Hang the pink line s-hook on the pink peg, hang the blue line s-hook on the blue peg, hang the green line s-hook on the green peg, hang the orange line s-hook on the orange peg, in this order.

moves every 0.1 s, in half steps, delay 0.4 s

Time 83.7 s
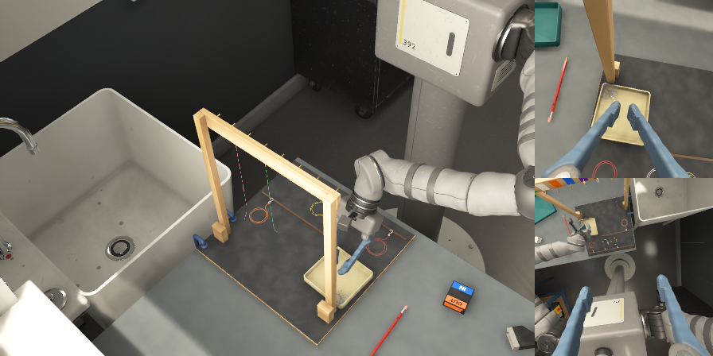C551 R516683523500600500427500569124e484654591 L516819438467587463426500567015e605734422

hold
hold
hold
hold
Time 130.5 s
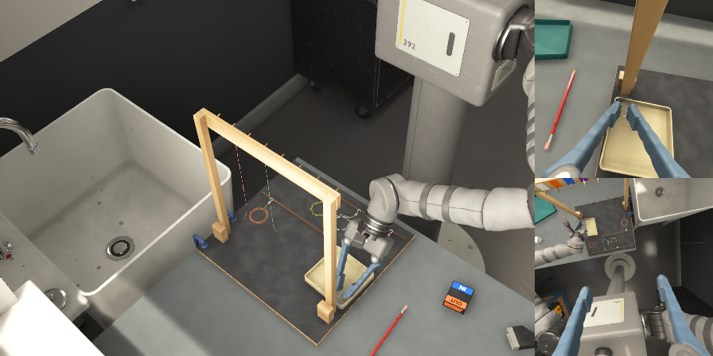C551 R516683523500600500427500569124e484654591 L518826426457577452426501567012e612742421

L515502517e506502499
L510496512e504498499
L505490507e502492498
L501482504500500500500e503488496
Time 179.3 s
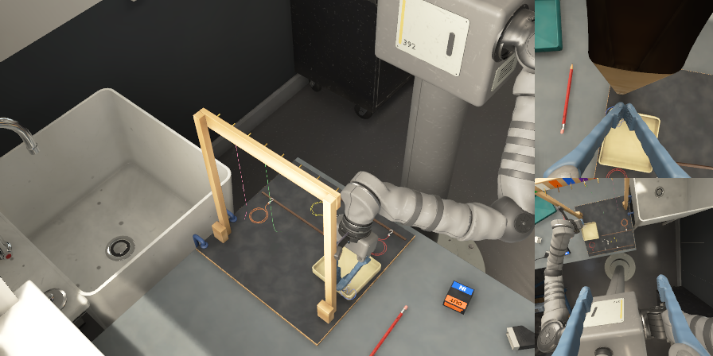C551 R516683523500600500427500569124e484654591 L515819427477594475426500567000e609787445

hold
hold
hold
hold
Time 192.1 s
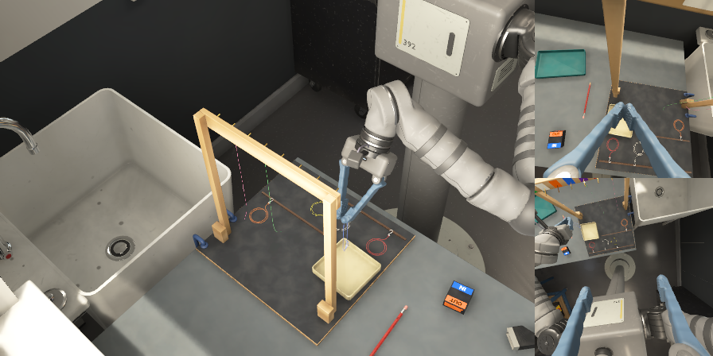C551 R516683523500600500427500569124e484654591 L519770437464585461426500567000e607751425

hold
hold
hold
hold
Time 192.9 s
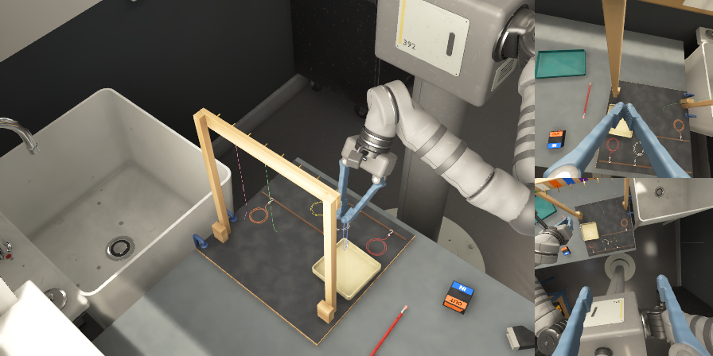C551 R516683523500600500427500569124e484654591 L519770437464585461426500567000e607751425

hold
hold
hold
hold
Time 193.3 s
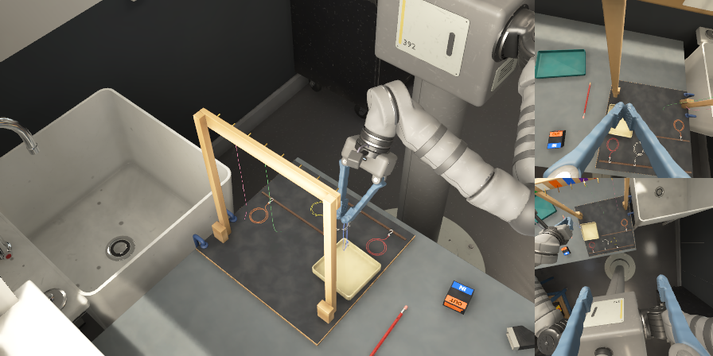C551 R516683523500600500427500569124e484654591 L519770437464585461426500567000e607751425

hold
hold
hold
hold
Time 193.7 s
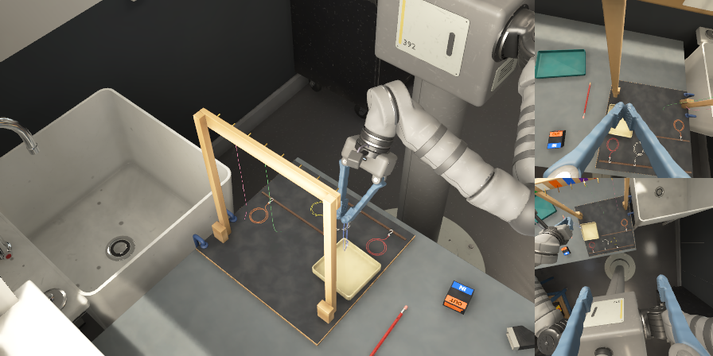C551 R516683523500600500427500569124e484654591 L519770437464585461426500567000e607751425

hold
hold
hold
hold
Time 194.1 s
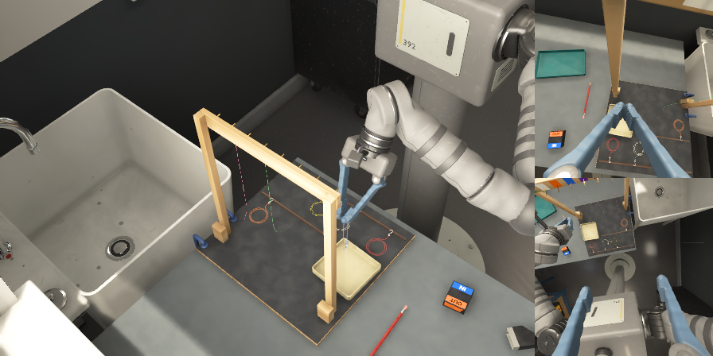C551 R516683523500600500427500569124e484654591 L519770437464585461426500567000e607751425

hold
hold
hold
hold
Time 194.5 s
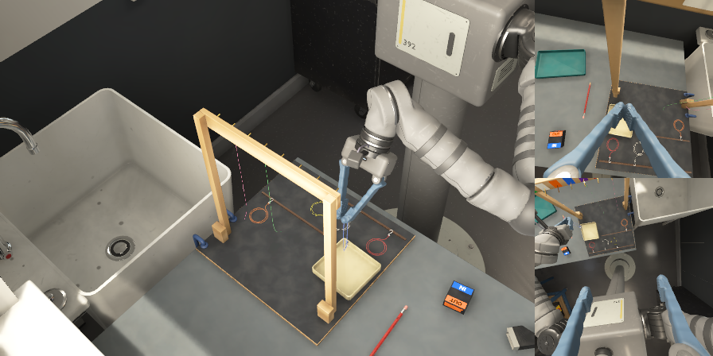C551 R516683523500600500427500569124e484654591 L519770437464585461426500567000e607751425

hold
hold
hold
hold
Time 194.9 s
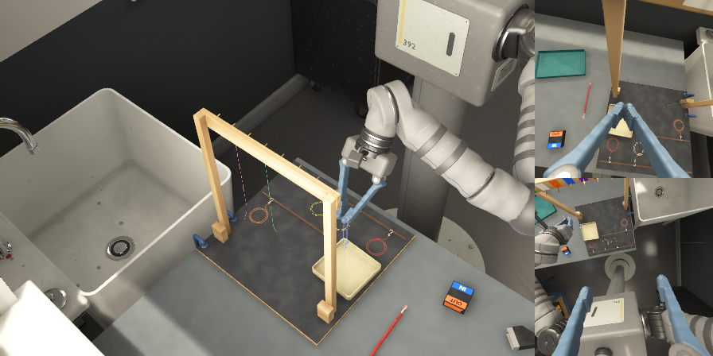C551 R516683523500600500427500569124e484654591 L519770437464585461426500567000e607751425

hold
hold
hold
hold
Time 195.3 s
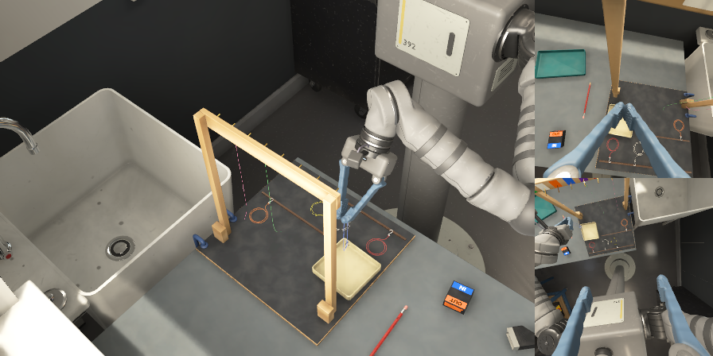C551 R516683523500600500427500569124e484654591 L519770437464585461426500567000e607751425

hold
hold
hold
hold
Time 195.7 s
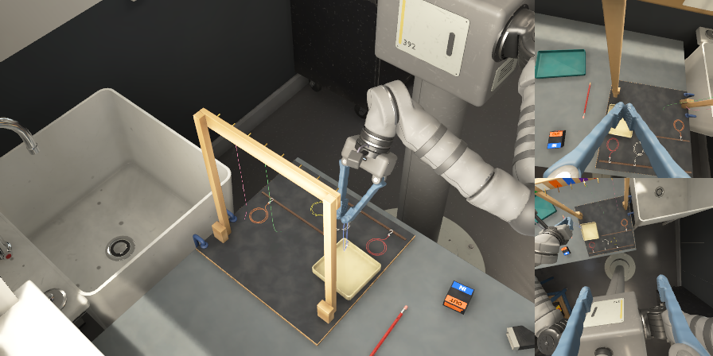C551 R516683523500600500427500569124e484654591 L519770437464585461426500567000e607751425

hold
hold
hold
hold
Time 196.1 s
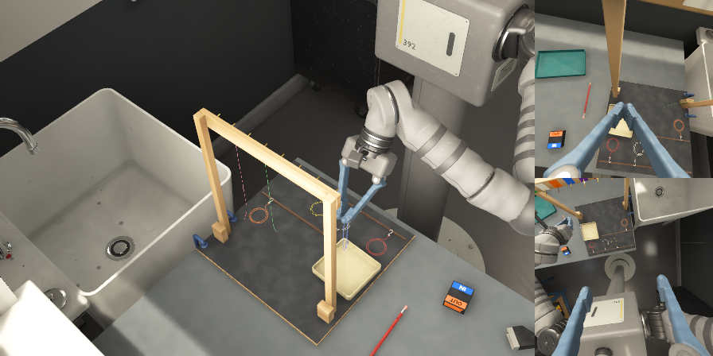C551 R516683523500600500427500569124e484654591 L519770437464585461426500567000e607751425

hold
hold
hold
hold
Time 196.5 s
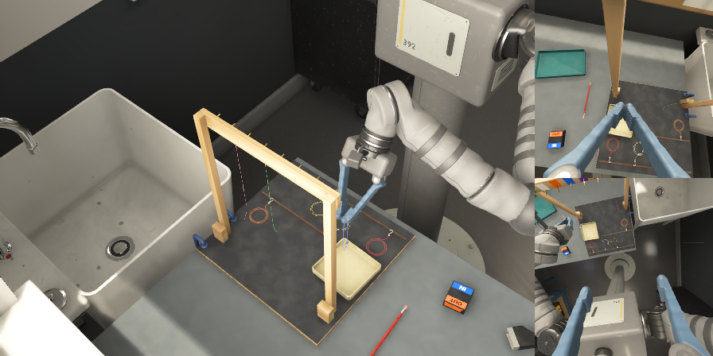C551 R516683523500600500427500569124e484654591 L519770437464585461426500567000e607751425

hold
hold
hold
hold
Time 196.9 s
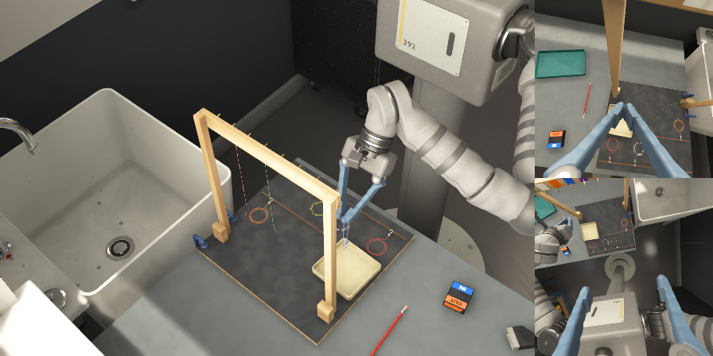C551 R516683523500600500427500569124e484654591 L519770437464585461426500567000e607751425

hold
hold
hold
hold
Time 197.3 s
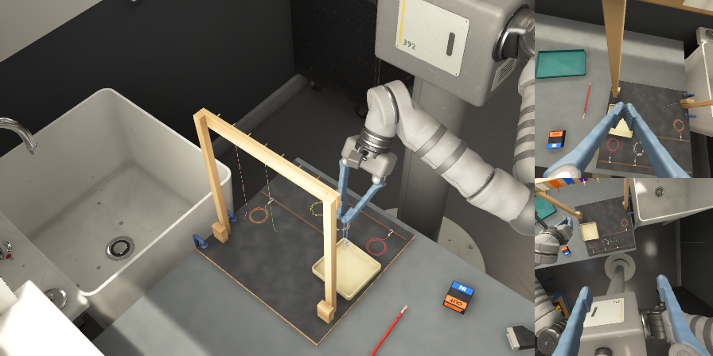C551 R516683523500600500427500569124e484654591 L519770437464585461426500567000e607751425

hold
hold
hold
hold
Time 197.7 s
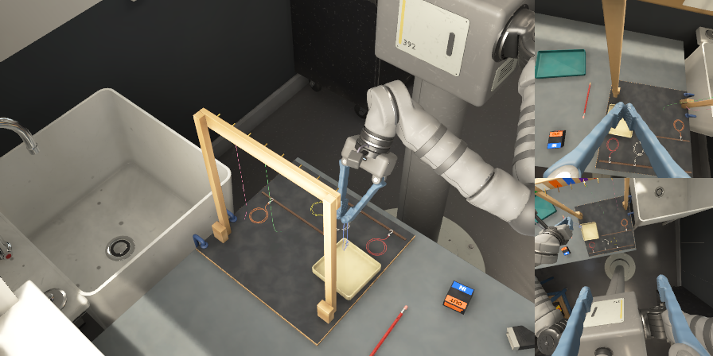C551 R516683523500600500427500569124e484654591 L519770437464585461426500567000e607751425

hold
hold
hold
hold
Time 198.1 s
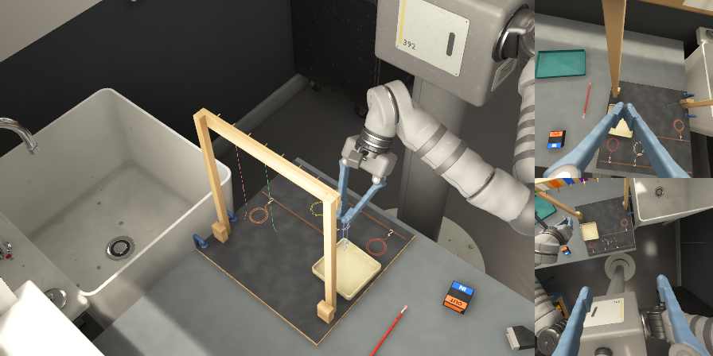C551 R516683523500600500427500569124e484654591 L519770437464585461426500567000e607751425

hold
hold
hold
hold
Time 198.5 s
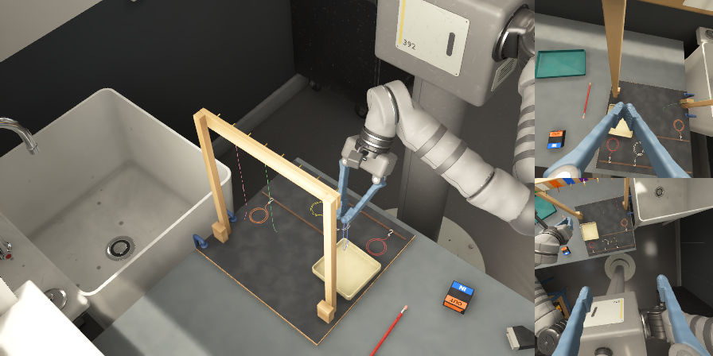C551 R516683523500600500427500569124e484654591 L519770437464585461426500567000e607751425

hold
hold
hold
hold
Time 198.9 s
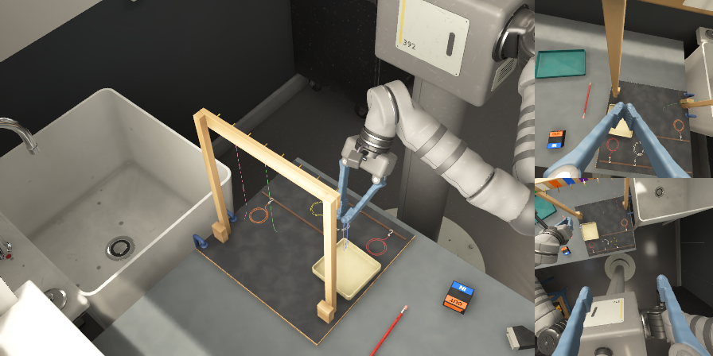C551 R516683523500600500427500569124e484654591 L519770437464585461426500567000e607751425

hold
hold
hold
hold
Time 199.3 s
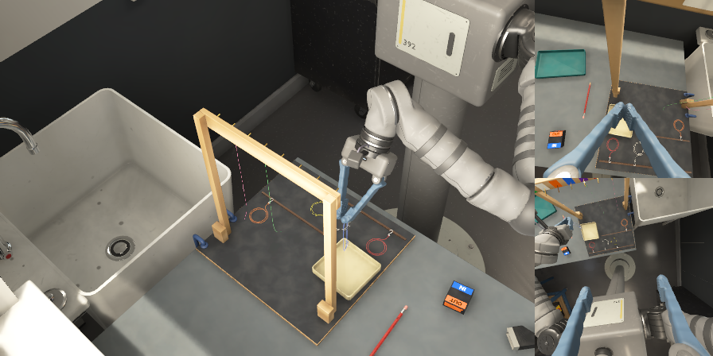C551 R516683523500600500427500569124e484654591 L519770437464585461426500567000e607751425

hold
hold
hold
hold
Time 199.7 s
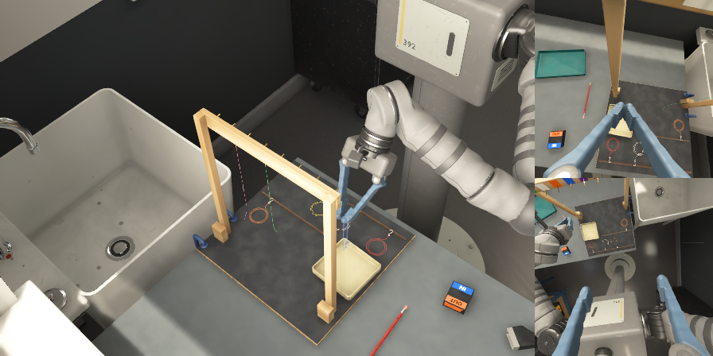C551 R516683523500600500427500569124e484654591 L519770437464585461426500567000e607751425

hold
hold
hold
hold
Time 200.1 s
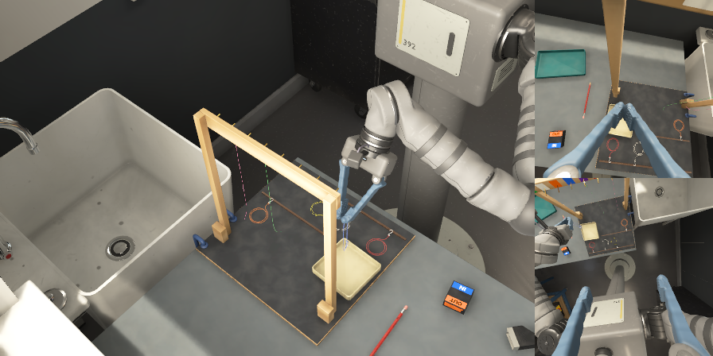C551 R516683523500600500427500569124e484654591 L519770437464585461426500567000e607751425

hold
hold
hold
hold
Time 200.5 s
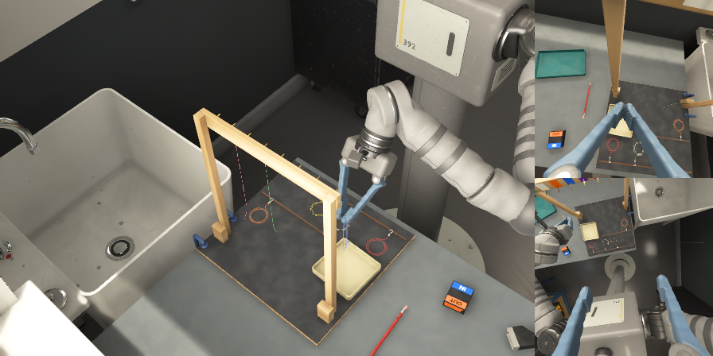C551 R516683523500600500427500569124e484654591 L519770437464585461426500567000e607751425

hold
hold
hold
hold
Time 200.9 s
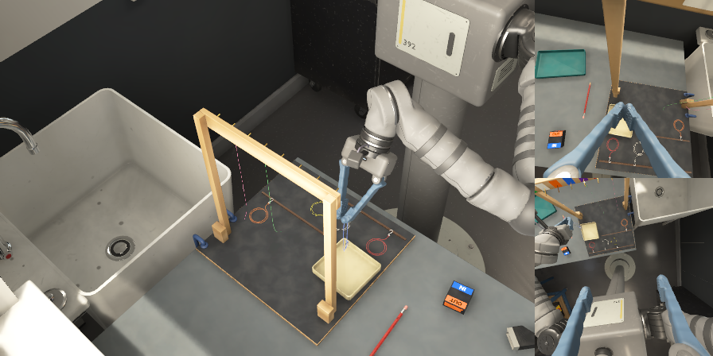C551 R516683523500600500427500569124e484654591 L519770437464585461426500567000e607751425

hold
hold
hold
hold
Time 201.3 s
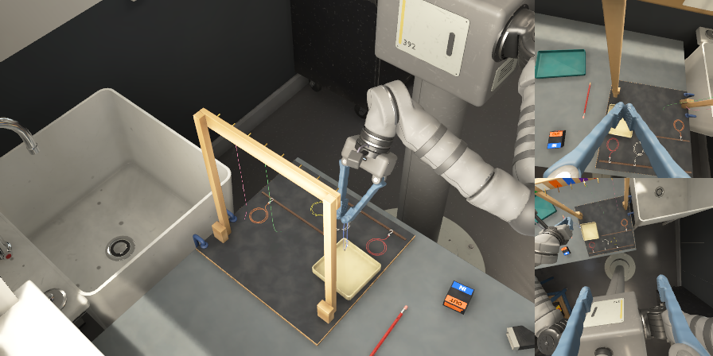C551 R516683523500600500427500569124e484654591 L519770437464585461426500567000e607751425

hold
hold
hold
hold
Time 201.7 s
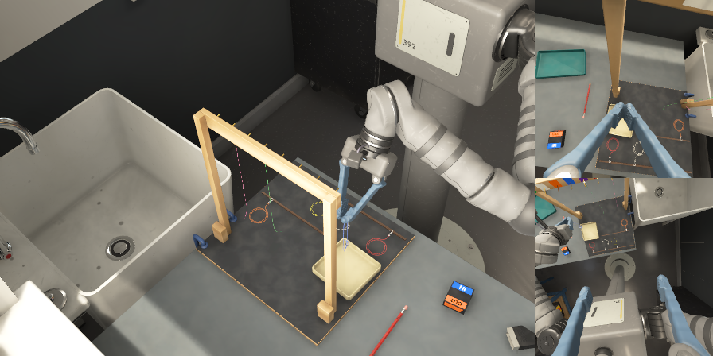C551 R516683523500600500427500569124e484654591 L519770437464585461426500567000e607751425

hold
hold
hold
hold
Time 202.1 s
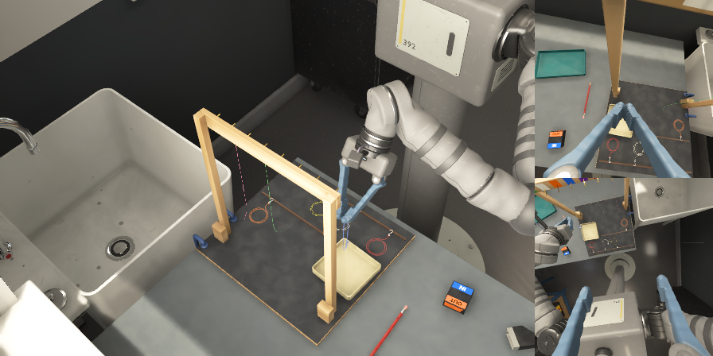C551 R516683523500600500427500569124e484654591 L519770437464585461426500567000e607751425

hold
hold
hold
hold
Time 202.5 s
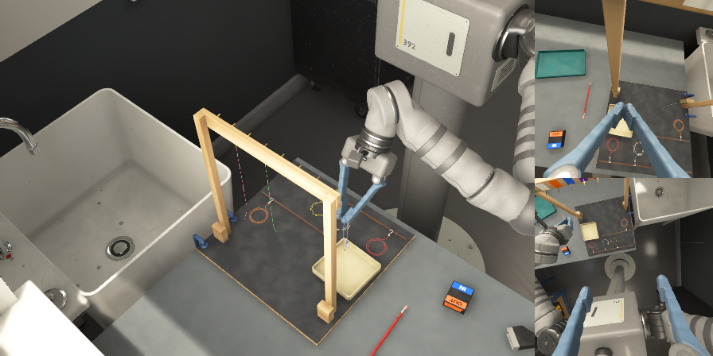C551 R516683523500600500427500569124e484654591 L519770437464585461426500567000e607751425

hold
hold
hold
hold
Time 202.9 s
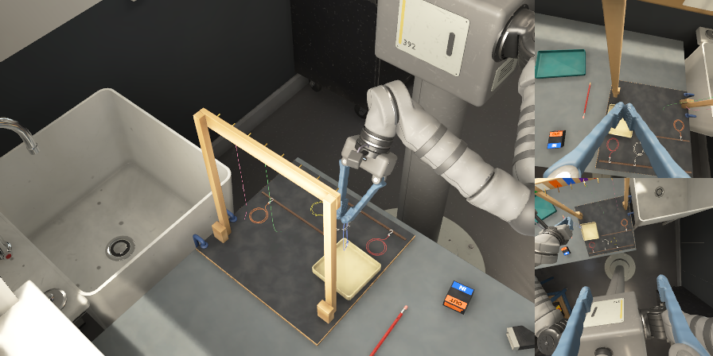C551 R516683523500600500427500569124e484654591 L519770437464585461426500567000e607751425

hold
hold
L500498502
L498496502
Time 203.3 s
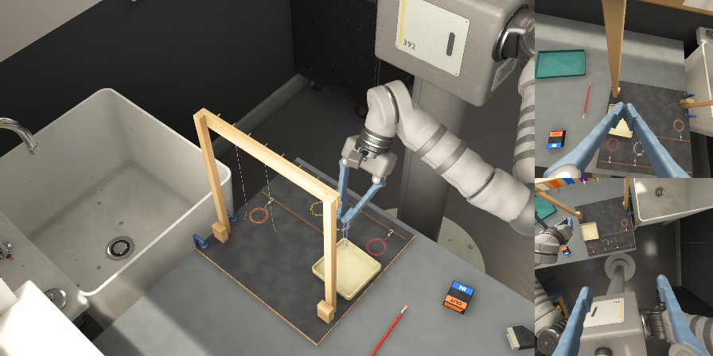C551 R516683523500600500427500569124e484654591 L519770437464585461426500567000e607751425

L497492504
L495486505
L495478507500498500500
L490468509
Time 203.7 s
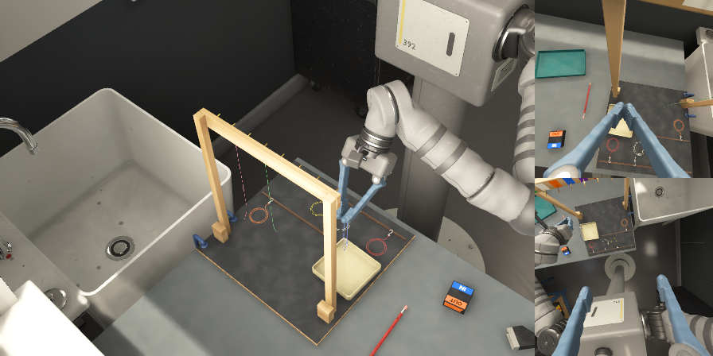C551 R516683523500600500427500569124e484654591 L519770437464585461426500567000e607751425

L488460510500496498500e484432489
L485450514
L485442516502496498500
L482432519504496499500
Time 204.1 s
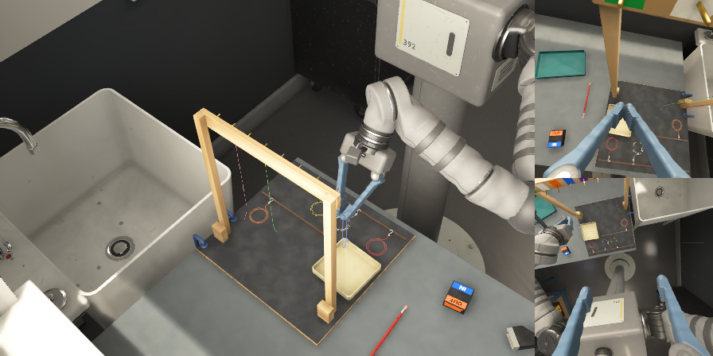C551 R516683523500600500427500569124e484654591 L518767438465585461426500567000e605747424

L478426521504496499500
L474418522505496497500e460410509
L472412524503496496500e459406515
L470406521503494496500e464392520
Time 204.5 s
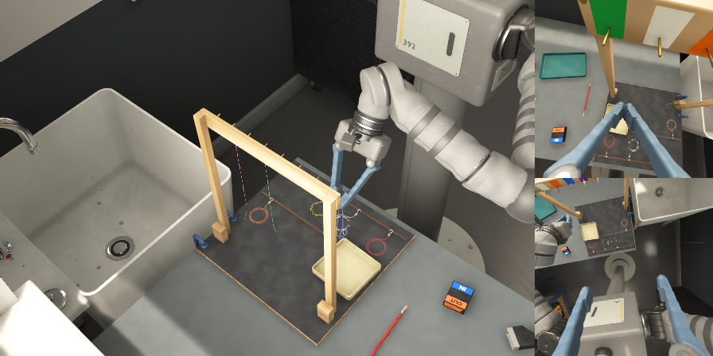C551 R516683523500600500427500569124e484654591 L515758441466586461424500565000e601735423

L468404521502494498500e467388525
L466402521504494499500e468392531
L464402518504494499500e466404535
L462402518504494499500e463414540
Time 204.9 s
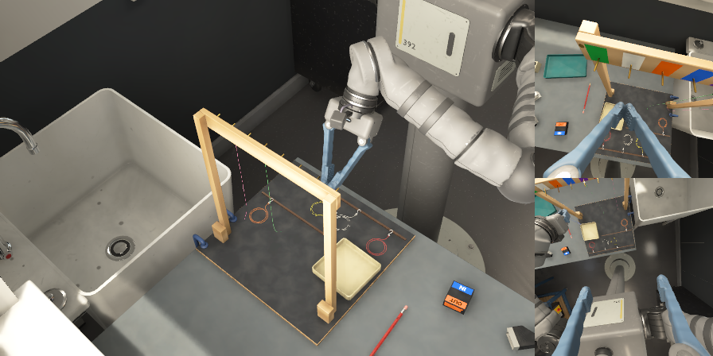C551 R516683523500600500427500569124e484654591 L512747444468587461423500564000e597724424

L461406516504494499500
L461410514502496498500e470416546
L464414510502496498500e474418548
L466422508502496498500
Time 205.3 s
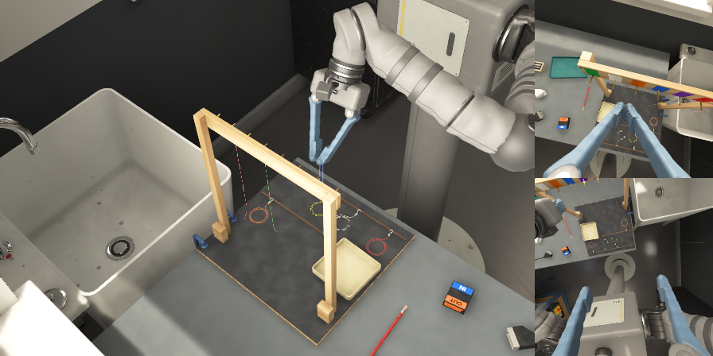C551 R516683523500600500427500569124e484654591 L506730447471588462420500560000e590704430

L470428507502496498500
L473438505
L475446506500496500500
L479456505
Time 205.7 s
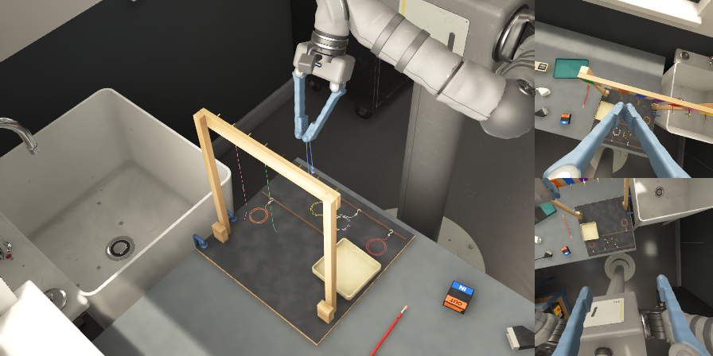C551 R516683523500600500427500569124e484654591 L500716449474589463419500558000e585691438

L483464503
L487474502502498500500
L492482501
L496490501
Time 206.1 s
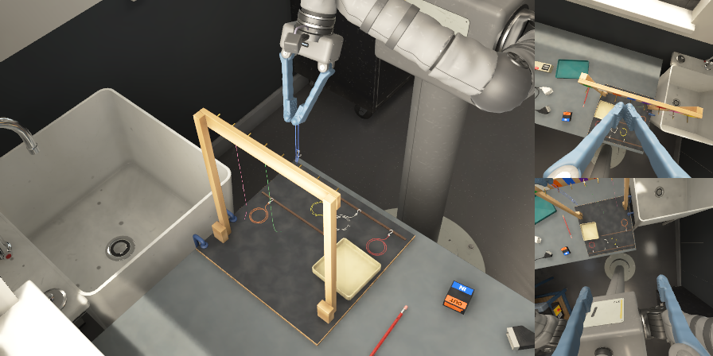C551 R516683523500600500427500569124e484654591 L496707450475590463418500557000e581684444

L498494502
hold
hold
hold
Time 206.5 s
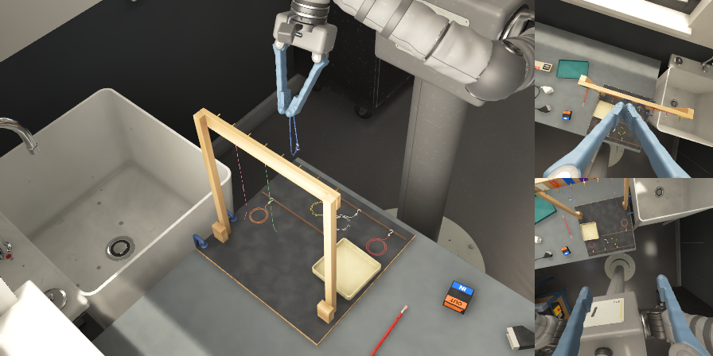C551 R516683523500600500427500569124e484654591 L494703450476590464417500556000e580682447

hold
hold
hold
hold
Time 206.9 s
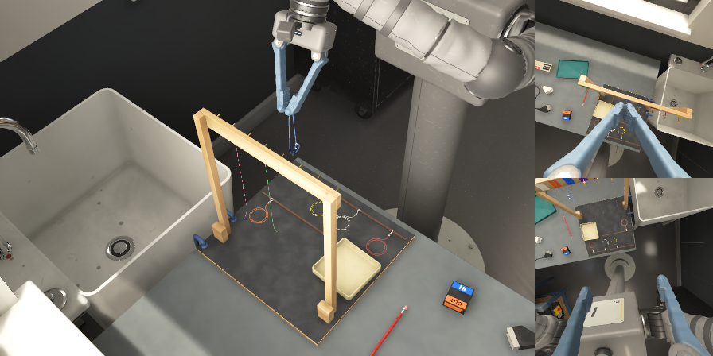C551 R516683523500600500427500569124e484654591 L494703450475590464417500556000e580681447

hold
hold
hold
hold
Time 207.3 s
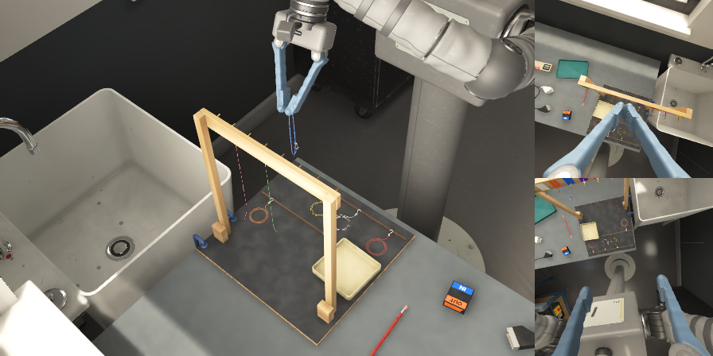C551 R516683523500600500427500569124e484654591 L494703450475590464417500556000e580681447

hold
hold
hold
hold
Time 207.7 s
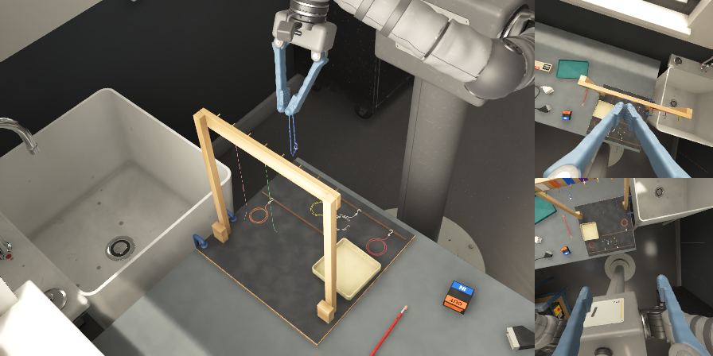C551 R516683523500600500427500569124e484654591 L494703450475590464417500556000e580681447

hold
hold
hold
hold
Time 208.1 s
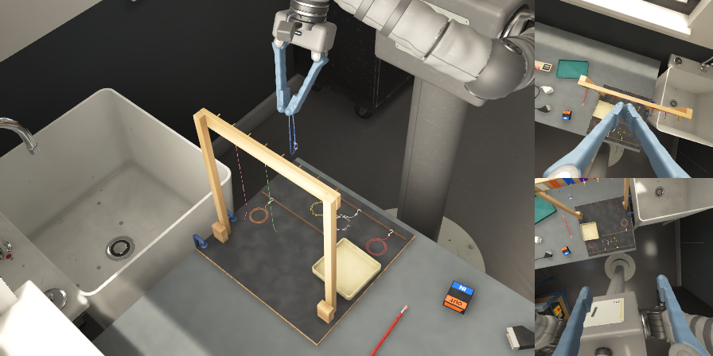C551 R516683523500600500427500569124e484654591 L494703450475590464417500556000e580681447

hold
hold
hold
hold
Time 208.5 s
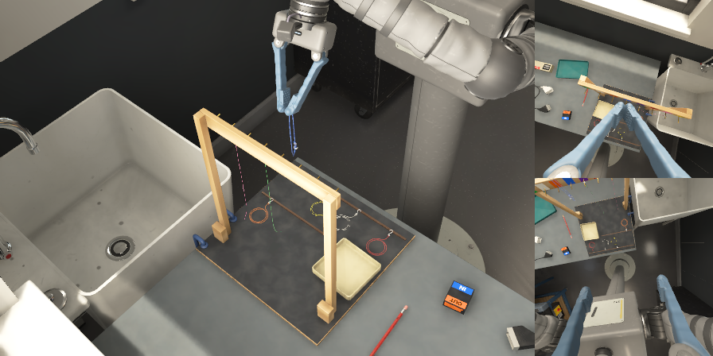C551 R516683523500600500427500569124e484654591 L494703450475590464417500556000e580681447

hold
hold
hold
hold
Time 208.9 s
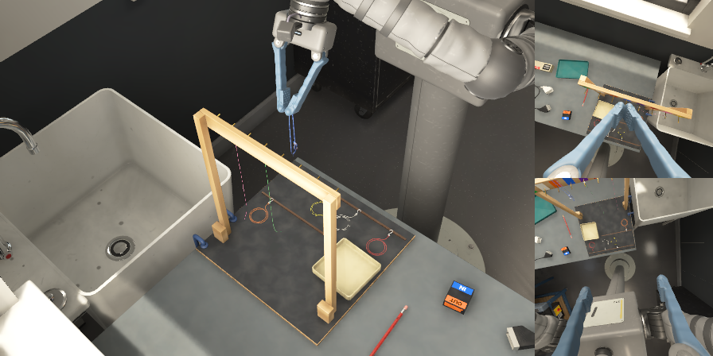C551 R516683523500600500427500569124e484654591 L494703450475590464417500556000e580681447

hold
hold
hold
hold
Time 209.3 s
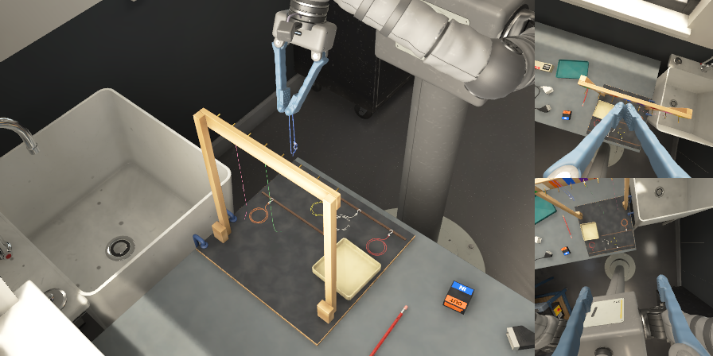C551 R516683523500600500427500569124e484654591 L494703450475590464417500556000e580681447

hold
hold
hold
hold
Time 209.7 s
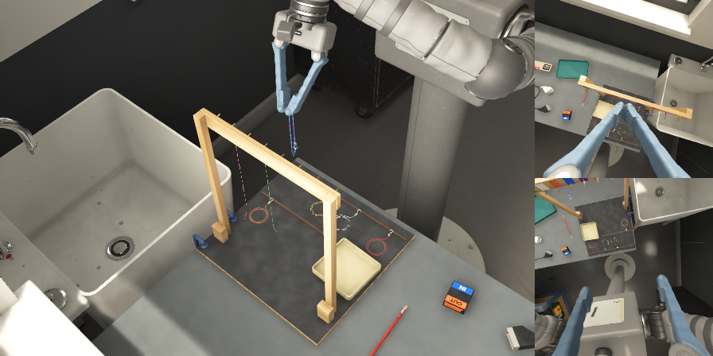C551 R516683523500600500427500569124e484654591 L494703450475590464417500556000e580681447

hold
hold
hold
hold
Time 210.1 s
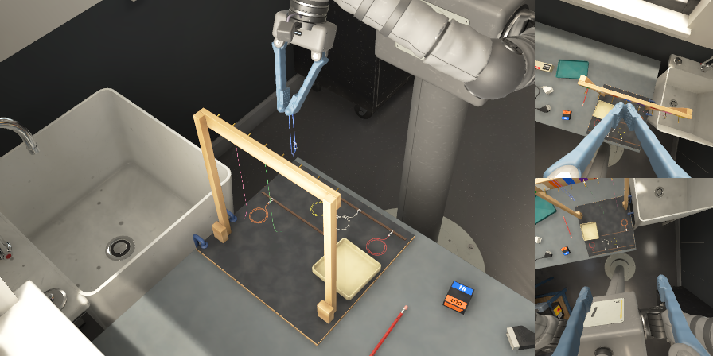C551 R516683523500600500427500569124e484654591 L494703450475590464417500556000e580681447

hold
hold
hold
hold
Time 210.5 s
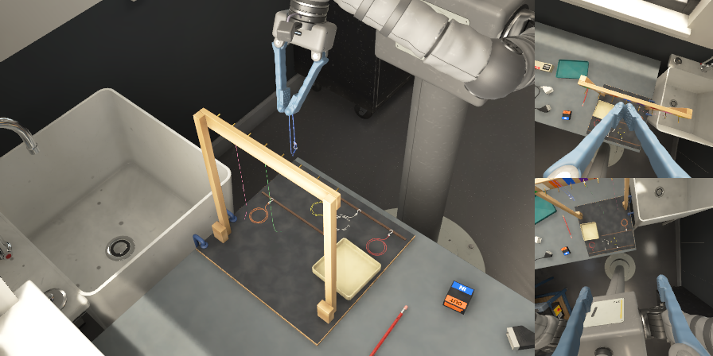C551 R516683523500600500427500569124e484654591 L494703450475590464417500556000e580681447

hold
hold
hold
hold
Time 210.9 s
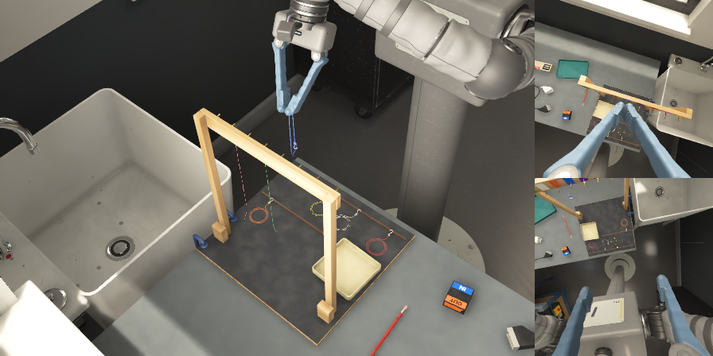C551 R516683523500600500427500569124e484654591 L494703450475590464417500556000e580681447

hold
hold
hold
hold
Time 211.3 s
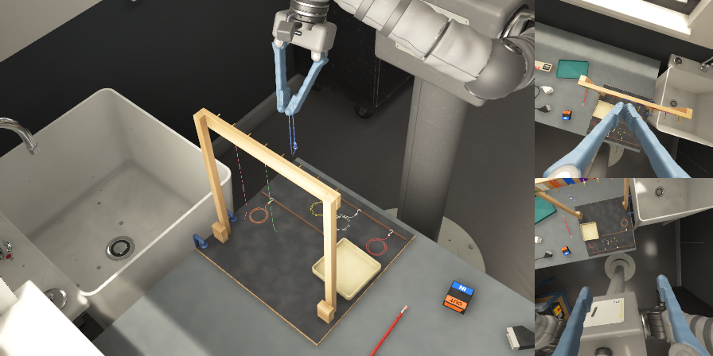C551 R516683523500600500427500569124e484654591 L494703450475590464417500556000e580681447

hold
hold
hold
hold
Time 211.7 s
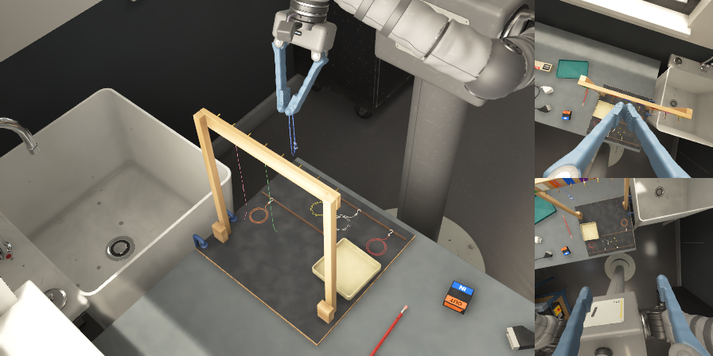C551 R516683523500600500427500569124e484654591 L494703450475590464417500556000e580681447

hold
hold
hold
hold
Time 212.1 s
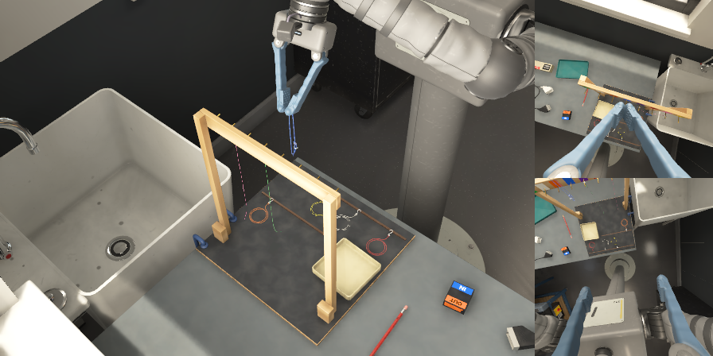C551 R516683523500600500427500569124e484654591 L494703450475590464417500556000e580681447

hold
hold
L498500498
L496502497
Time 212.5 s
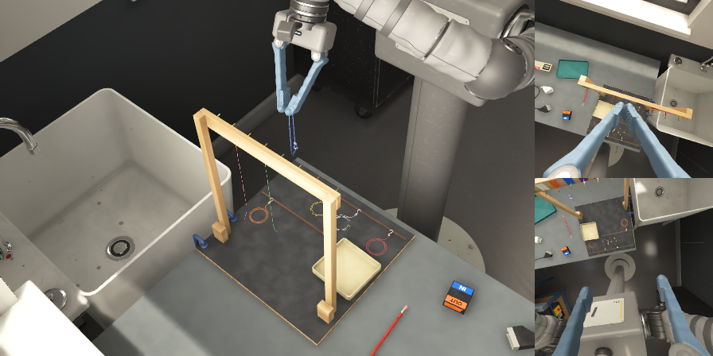C551 R516683523500600500427500569124e484654591 L494703450475590464417500556000e580681447

L494502497
L490502496
L489502496
L485504493
